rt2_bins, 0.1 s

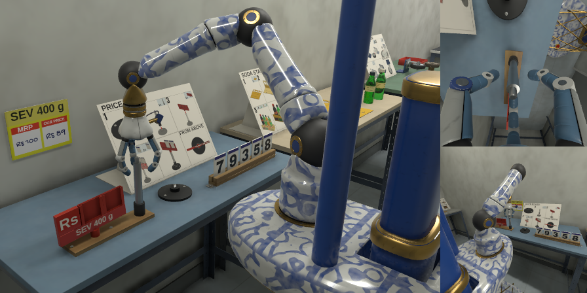R 515 134 162, 0 0 -100, -90 43 0, 57, tips 0 -37 147, 31 18 146, -31 18 147. Base. Camera -352 843 664, 59 -72 -37, -77 -64 2

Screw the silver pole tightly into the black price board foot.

0 128 128 123 128 128 128 154 128 128 128 128 128 128 128 128 128 128 128 128
